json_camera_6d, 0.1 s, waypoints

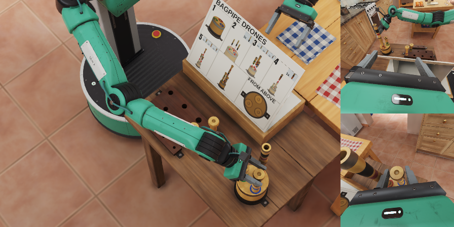R 285 197 1807, 78 47 41, -30 86 -40, 46. L 370 -251 1861, -51 86 7, -70 -46 55, 110. Camera 1952, -5 -44 -89
{"right": {"position": [0.285, 0.197, 1.807], "rotation": [0.546, -0.189, -0.816, -0.304, 0.863, -0.403], "gripper": 0.046}, "left": {"position": [0.370, -0.251, 1.861], "rotation": [-0.505, -0.233, -0.831, -0.697, -0.457, 0.552], "gripper": 0.110}}

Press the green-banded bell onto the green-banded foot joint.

{"right": {"position": [0.285, 0.198, 1.807], "rotation": [0.552, -0.185, -0.813, -0.303, 0.864, -0.402], "gripper": 0.046}, "left": {"position": [0.370, -0.251, 1.861], "rotation": [-0.506, -0.233, -0.831, -0.697, -0.457, 0.553], "gripper": 0.110}}
